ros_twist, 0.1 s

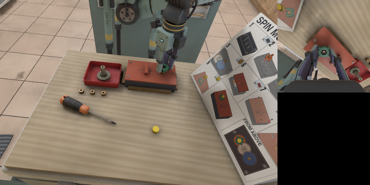R 549 190 101, 0 0 -100, 74 -67 0, 34. Base. Camera 1032 135 516, -63 -3 -78, -14 99 7

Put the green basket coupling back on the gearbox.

twist: {linear: {x: 0.001, y: 0.001, z: -0.026}, angular: {x: -0.04, y: 0.00, z: 0.00}}
gripper: {position: 0.028}
cmd_vel: {linear: {x: 0.000, y: 0.000}, angular: {z: 0.00}}
